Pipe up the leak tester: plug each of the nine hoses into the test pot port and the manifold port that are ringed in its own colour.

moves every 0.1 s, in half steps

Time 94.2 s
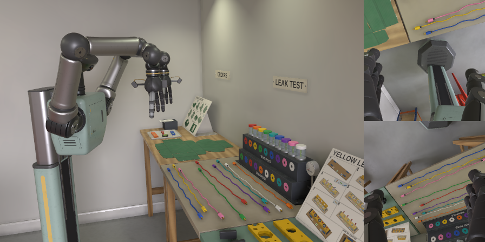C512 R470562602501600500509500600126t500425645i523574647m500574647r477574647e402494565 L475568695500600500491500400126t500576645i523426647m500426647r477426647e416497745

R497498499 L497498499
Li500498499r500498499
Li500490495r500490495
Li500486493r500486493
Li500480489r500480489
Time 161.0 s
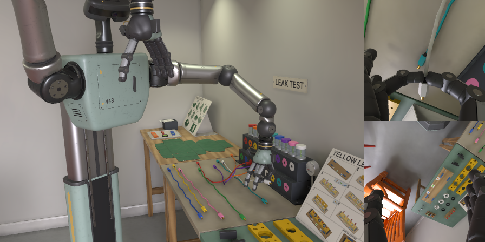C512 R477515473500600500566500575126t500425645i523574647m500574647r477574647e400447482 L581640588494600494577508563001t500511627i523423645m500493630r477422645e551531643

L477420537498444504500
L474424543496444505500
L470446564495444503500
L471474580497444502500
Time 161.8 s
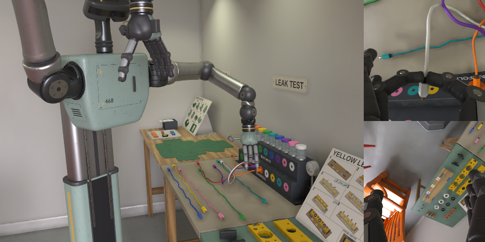C512 R477515473500600500566500575126t500425645i523574647m500574647r477574647e400447482 L573631619501599485502515599001t500511627i523423645m500493630r477422645e528526677

L516562570496450498500
L522570550496466498500
L524572532499484498500
L519558517499494498500
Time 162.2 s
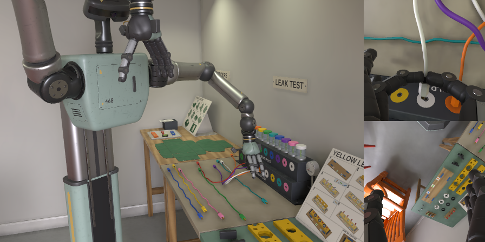C512 R477516473500600500566500575126t500425645i523574647m500574647r477574647e400447481 L579647629505599484481517597001t500511627i523423645m500493630r477422645e528527676

L511540507
L503518501
L499502498
hold
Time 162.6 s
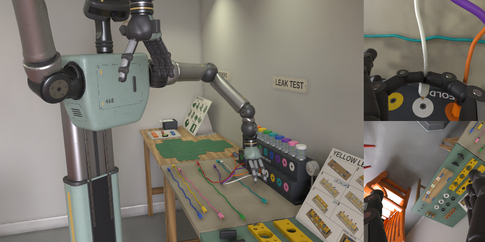C512 R477516473500600500566500575126t500425645i523574647m500574647r477574647e400447481 L580651630506598483480518596001t500511627i523423645m500493630r477422645e531528674

L497498502
hold
hold
hold
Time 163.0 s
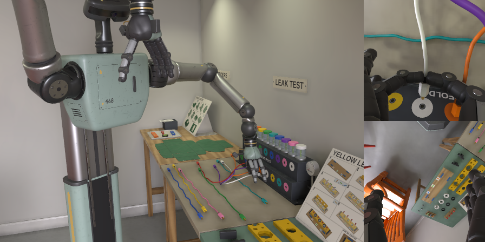C512 R477516473500600500566500575126t500425645i523574647m500574647r477574647e400447481 L580651630506598483480518596001t500511627i523423645m500493630r477422645e531528674

L508496502
L519496505
L519496505
L516498504
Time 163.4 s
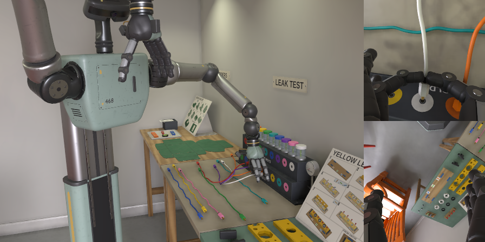C512 R477516473500600500566500575126t500425645i523574647m500574647r477574647e400447481 L584651631506598483480518596001t500511627i523423645m500493630r477422645e532528673

L513500502
L507502500
L504500500502500499500
L506498499
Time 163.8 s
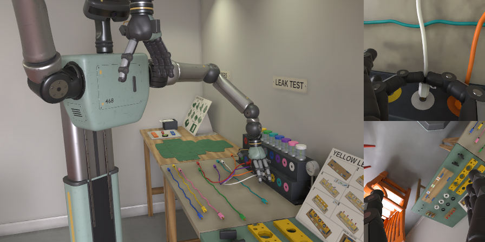C512 R477516473500600500566500575126t500425645i523574647m500574647r477574647e400447481 L586652631506599484481517597001t500511627i523423645m500493630r477422645e534529671

L511496498501502497500
L515496498
L522494498501500497500
L523494500
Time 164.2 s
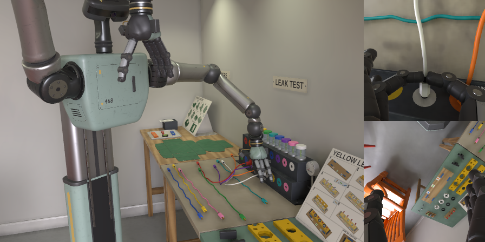C512 R477515473500600500566500575126t500425645i523574647m500574647r477574647e400447481 L588652631506599485481516597001t500511627i523423645m500493630r477422645e535530670

L527492503
L533492504
L532496502
L536496502
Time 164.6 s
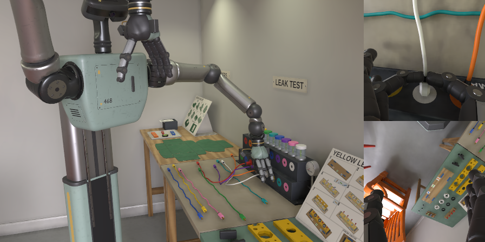C512 R476515473501600500566500575126t500425645i523574647m500574647r477574647e400447481 L589651631506599485481516597001t500511627i523423645m500493630r477422645e536530669

L539494500
L544492500
hold
L541490503
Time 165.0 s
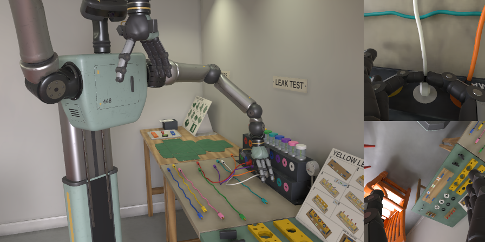C512 R476515472501600500566500575126t500425645i523574647m500574647r477574647e400447481 L589651631506599485481516597001t500512628i523423645m500493630r477422645e536530668

L529492502
L515496498
L505500497
L498500497
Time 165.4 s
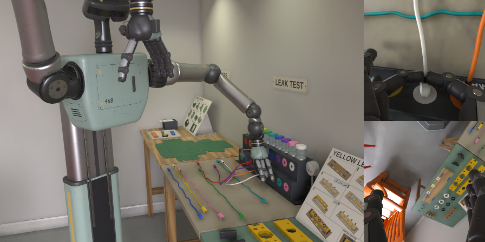C512 R477515473500600500566500575126t500425645i523574647m500574647r477574647e400447482 L589651631507599485481516597001t500512627i523423645m500493630r477422645e535530669

L498498497
hold
hold
hold
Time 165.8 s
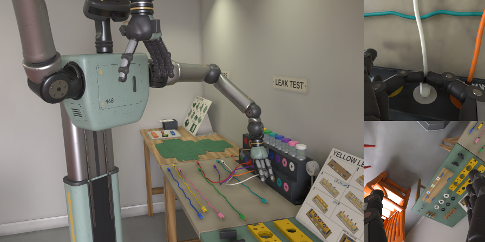C512 R477516473500600500566500575126t500425645i523574647m500574647r477574647e400447481 L589651631507599485481516597001t500512627i523423645m500493630r477422645e535529670

L499498498t500489494i500497499m500518488r500498499
L498498501502500499500t500496497i500489494m500507494r500488494
Lt500505500i500480488m500494499r500481488
L497494499t500508502m500490501r500484490
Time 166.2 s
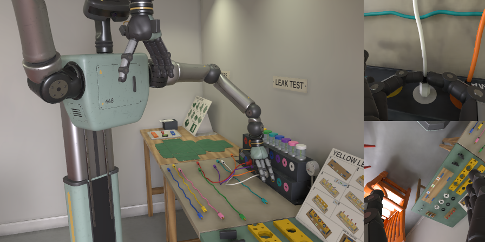C512 R477516473500600500566500575126t500425645i523574647m500574647r477574647e400447481 L589651631508599485481516597005t500513627i523409638m500490629r477409638e535529670

L497480499t500508502i500488491m500489501r500487491
L496462500500502500500t500507502i500492494m500492501r500490493
L493440500500510500500t500503500i500494495m500497500
L488422495501522502500i500496497
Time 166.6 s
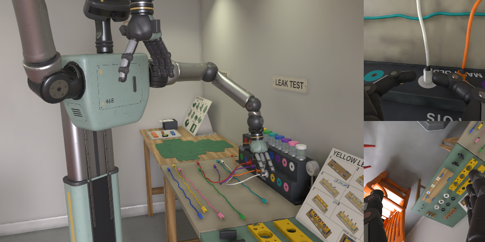C512 R477515473500600500566500575126t500425645i523574647m500574647r477574647e400447481 L588641631507599485486516598021t500520629i523399630m500482630r477398630e531527673

L480428477504536502500t500499500m500501500
L468444458504550502500
L461468442504556502500
L459486431505556501500
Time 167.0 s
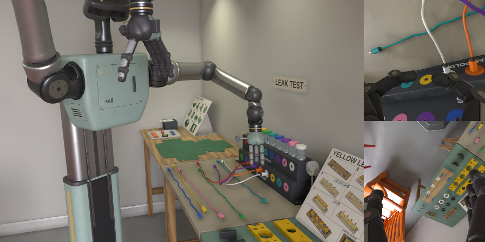C512 R477516473500600500566500575126t500425645i523574647m500574647r477574647e400447481 L581631621500599487524513596019t500519629i523397629m500482630r477399630e531526674

L462496425505556501500
L469498421504554500500
L482498415504556500500
L497498416504556500500
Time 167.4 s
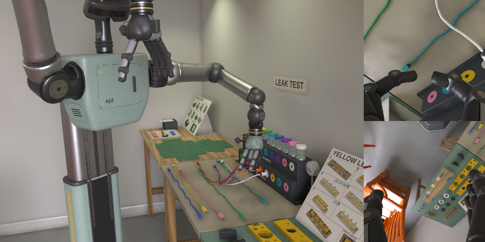C512 R477515473500600500566500575126t500425645i523574647m500574647r477574647e400447481 L576631603495600491562510578019t500519629i523397629m500482630r477399630e539528665

L509500418503556498500e554504422
L518504420503556498500e550504415
L524514426503554498500e545510411
L520532435503554498500
